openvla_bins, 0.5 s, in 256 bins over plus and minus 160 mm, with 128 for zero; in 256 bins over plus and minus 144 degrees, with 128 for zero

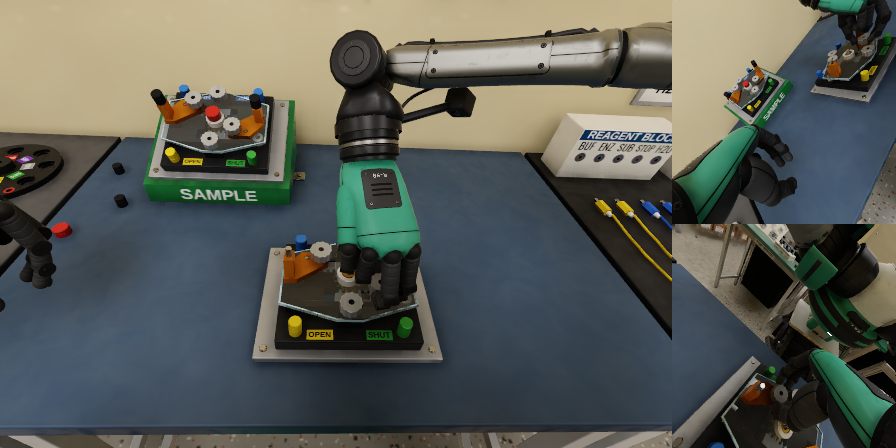R 52 64 376, -5 75 66, 18 66 -73, 23, tips 13 27 124, 24 66 125, 6 65 125, -9 40 58, -21 40 53. L -302 59 307, -6 73 68, -41 61 -68, 21, tips 15 -28 125, 24 -65 126, 6 -64 126, -10 -40 66, -22 -39 60. Base. Head -16 32. Camera 379, 5 -73 -69

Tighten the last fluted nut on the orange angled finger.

127 128 127 130 95 98 76 129 125 128 128 129 128 128 131 128 128 127 130 128 128 129 128 128 128 128 128 128 57 128 128 128 128 128 128 128 128 128 128 128 128 128 128 128 128 128 128 128 128
